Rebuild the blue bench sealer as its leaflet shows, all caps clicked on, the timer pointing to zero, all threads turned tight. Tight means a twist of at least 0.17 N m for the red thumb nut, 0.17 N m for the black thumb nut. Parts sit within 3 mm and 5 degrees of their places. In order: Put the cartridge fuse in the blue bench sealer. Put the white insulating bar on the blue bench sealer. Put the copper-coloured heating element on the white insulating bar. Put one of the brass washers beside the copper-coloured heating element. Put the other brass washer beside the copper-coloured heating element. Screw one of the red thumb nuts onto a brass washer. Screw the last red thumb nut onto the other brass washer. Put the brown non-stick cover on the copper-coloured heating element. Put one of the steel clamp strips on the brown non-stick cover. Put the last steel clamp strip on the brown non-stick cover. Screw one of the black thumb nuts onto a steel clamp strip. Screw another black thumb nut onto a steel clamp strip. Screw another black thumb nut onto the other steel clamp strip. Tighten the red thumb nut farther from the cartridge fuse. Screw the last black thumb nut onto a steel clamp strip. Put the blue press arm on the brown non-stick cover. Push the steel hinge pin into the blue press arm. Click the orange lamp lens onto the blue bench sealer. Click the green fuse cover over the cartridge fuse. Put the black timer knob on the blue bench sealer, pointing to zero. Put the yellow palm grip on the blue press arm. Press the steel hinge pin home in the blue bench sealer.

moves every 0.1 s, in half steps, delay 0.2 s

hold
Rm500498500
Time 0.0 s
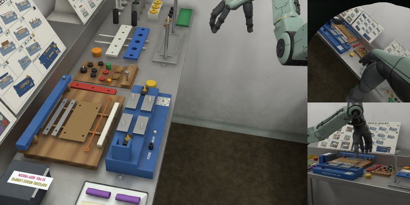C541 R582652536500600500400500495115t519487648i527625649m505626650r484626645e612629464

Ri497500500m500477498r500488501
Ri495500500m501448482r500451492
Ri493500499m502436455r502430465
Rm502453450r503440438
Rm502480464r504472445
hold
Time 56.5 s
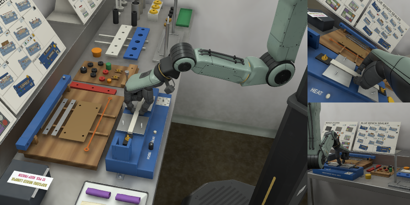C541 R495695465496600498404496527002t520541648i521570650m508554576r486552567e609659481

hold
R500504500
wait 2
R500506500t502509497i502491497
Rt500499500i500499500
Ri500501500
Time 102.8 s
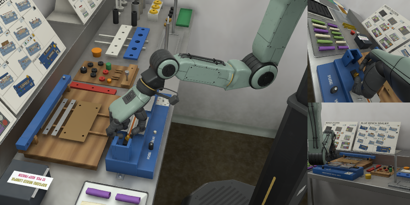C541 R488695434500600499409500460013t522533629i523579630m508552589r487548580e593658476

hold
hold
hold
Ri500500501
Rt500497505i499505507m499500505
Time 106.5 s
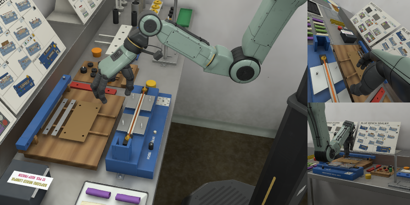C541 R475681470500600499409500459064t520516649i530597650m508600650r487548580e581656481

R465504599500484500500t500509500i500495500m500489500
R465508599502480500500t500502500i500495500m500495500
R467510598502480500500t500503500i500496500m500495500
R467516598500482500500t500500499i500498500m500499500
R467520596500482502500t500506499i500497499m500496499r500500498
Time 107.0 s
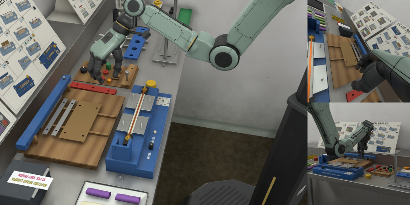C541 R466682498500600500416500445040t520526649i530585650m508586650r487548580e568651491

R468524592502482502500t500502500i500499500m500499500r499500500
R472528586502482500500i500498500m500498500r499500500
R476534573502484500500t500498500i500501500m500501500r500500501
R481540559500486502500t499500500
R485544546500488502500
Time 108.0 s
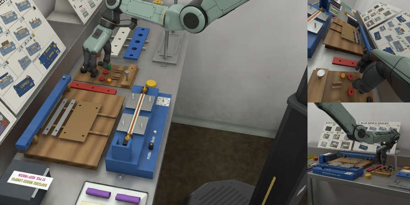C541 R455700533501600499434500425035t519529648i530583650m508584650r487548580e544631516

hold
R506516495
R509530493
R509534491
R505530493
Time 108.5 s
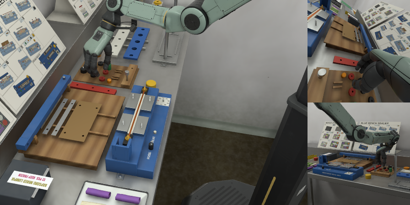C541 R456703532500600500434500425034t519529648i530583650m508583650r487548580e544631515

R504526498
R502518500
R500508500
hold
R500500500
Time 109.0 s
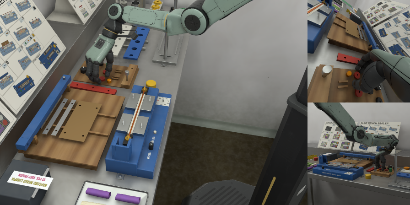C541 R457709531500600500434500425034t519529648i530583650m508583650r487548580e545632515

hold
Rt500501500i500499500m500499500
Rt500504500i500496500m500496500
Rm500496500
Rt500504500i500496500m500495500
Rt500504500i500496500m500495500
Rt500504500i500496500
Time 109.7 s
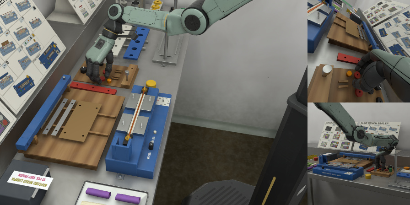C541 R457710531500600500434500425029t519532649i530580650m508579650r487548580e545632515

Rt500504500i500496500m500495500
Rt500504500i500496500m500495500
Rt500505500i500496500m500495500
Rt500500499i500495500m501500500
Rt500505499i500499500m500499499
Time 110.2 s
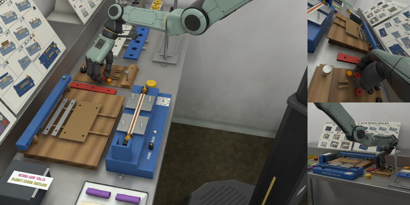C541 R457709531500600500434500425018t520536649i530574650m508572650r487548580e545632515

Rt501511497i499497499m500496498r500500497
Rt501515496i499496498m499494497r500500496
Rt501511497i499496498m500495498
R500498500t501511497i499494498m500494498r500500496
R500490500
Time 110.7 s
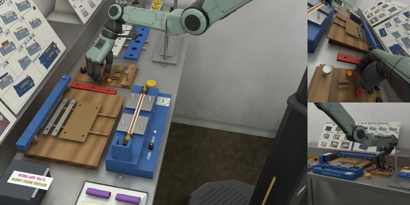C541 R457709531500600500434500425016t520538648i530574650m508572650r487548577e545632515

R500482500r500500497
R506478497t500511497r500501497
R511476491t500512497r500501497
R528474479t500513497i499493498m499493497r500501497
R541472469t500515496i499492498m499492497r500501497
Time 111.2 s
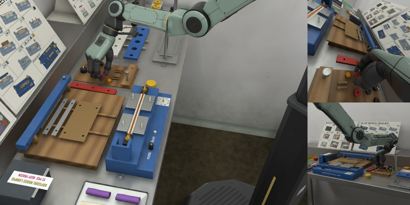C541 R457705530500600500434500425015t520538648i530574650m508571650r487549572e546633514

R554472460
R559470453m500493497r500501498
R565470448r500502499
R570470446
R576470441
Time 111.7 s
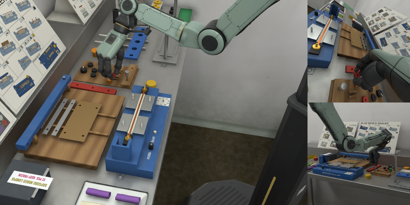C541 R469698522499600501434500425015t520538649i531573650m508571650r487550568e560645505

R578470439
R578472439
R576476441
R567482448
R552490460
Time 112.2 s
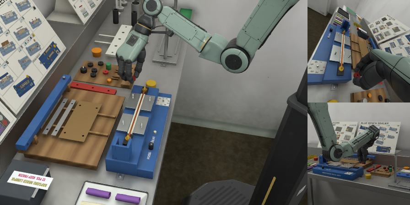C541 R491689504499600501434500425015t520538649i531573650m508571650r487552567e579655493

R535496474
R515500488
R502500496
hold
R500500500
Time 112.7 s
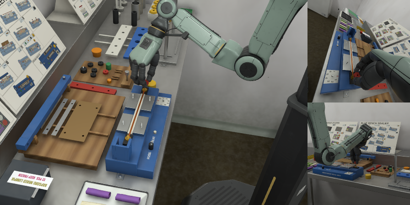C541 R501687496500600500434500425015t520538649i531573650m508571650r487552567e590658487

R500502500
R498510500
R498514500
R498512500
R498508500
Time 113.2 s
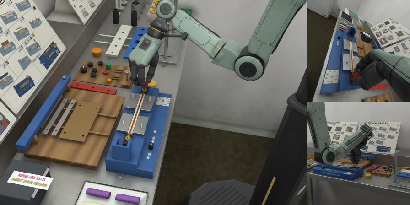C541 R501688496500600500434500425015t520538649i531573650m508571650r487552567e590658487

hold
R500502500
hold
hold
R500504500
R500508500
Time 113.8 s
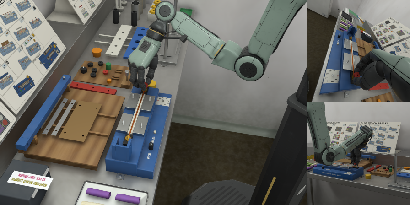C541 R500690496500600500434500425015t520538649i531573650m508571650r487552567e590658486

R500510500
R500508500500506500500
R500504500500536500500
R500502502500568500500
R500502502500578502500
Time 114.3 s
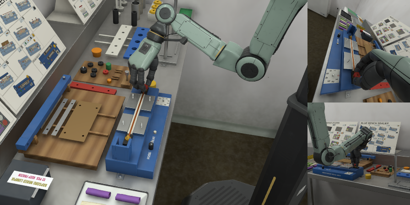C541 R500691496500600500430500428015t520538649i531573650m508571650r487552567e591658486

R500502502502574502500
R500502502502568500500
R500502502500564500500
R500502502500560502500
R500500502502554502500
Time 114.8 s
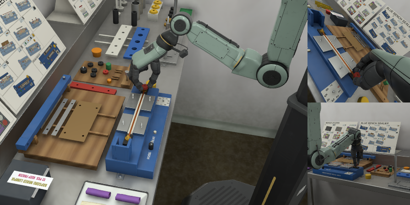C541 R501691496501600500401501488015t520538649i531573650m508571650r487552567e606659479

R500500502502532502500
hold
hold
R496500500500500500500t500514496m500494498
R477500491t500507498i499496499m500497499
R455500479t500501500i500501500m500501500
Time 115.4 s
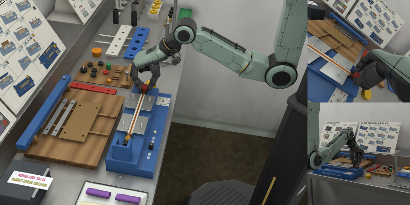C541 R501691496500600500402500519015t520538649i531573650m508571650r487552567e612659478

R444500484t502503500
R442500501500500500500t502508499i501505501
R454502523t498509498m500502500
R476500539t497503499i500503500m500502500
R507498540t499496499i500505500m500507500r500498505
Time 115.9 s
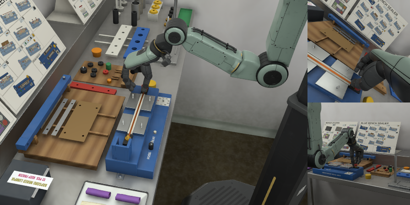C541 R491691493500600500402500520021t522532650i531573650m508571649r487552567e603659480

R528498531t500492500i500508500m500510500r500499506
R538498512t500494500i500507500m500509500r500499506
R538500494r500499506
R532502476t501496501r500498505
R522502463t502495501r500498505
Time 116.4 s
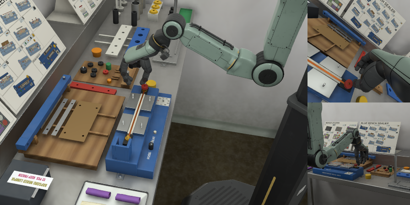C541 R493691502500600500402500519030t518532648i531582650m508581649r487551573e603659480

R501502460t505495501
R478502462t508498500
R457500479t507502500
R452500499
R462500522t502508499
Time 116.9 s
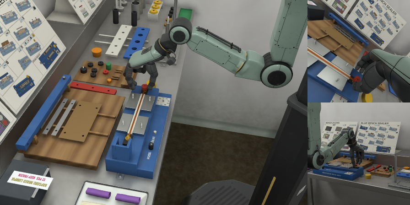C541 R496691494500600500402500519042t518523649i531583650m508583649r487548580e607659479

R480498537t499509499
R503498540t496507499
R522500534t495502500
R536500514t495498500
R542500495
